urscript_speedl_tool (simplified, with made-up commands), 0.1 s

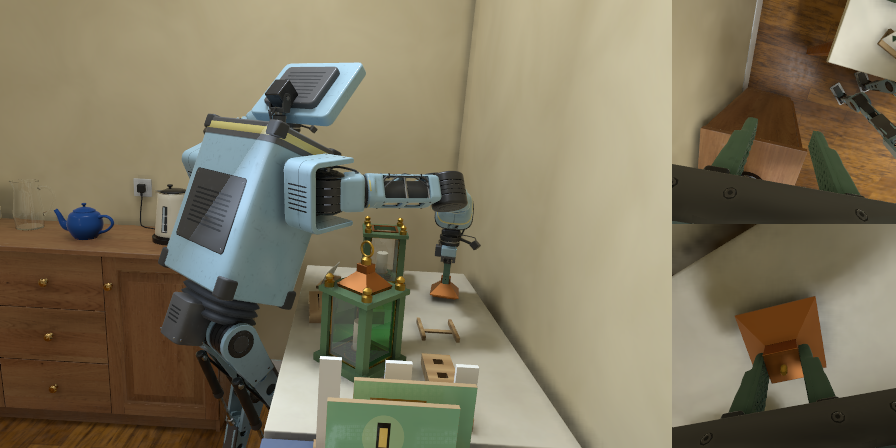R 401 552 1571, 0 100 0, -25 0 -97, 31. L -167 231 1981, 0 100 0, 0 0 -100, 55. Base. Camera 622, 1 24 97, 100 -5 0

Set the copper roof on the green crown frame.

right: speedl(in_tool([-0.035, -0.027, -0.210, -0.01, 0.00, -0.08]), a=5)
right: rq_move(255)
left: speedl(in_tool([0.000, 0.000, 0.000, 0.00, 0.00, 0.00]), a=5)
left: rq_move(127)
set_base([0.000, 0.000, 0.00])
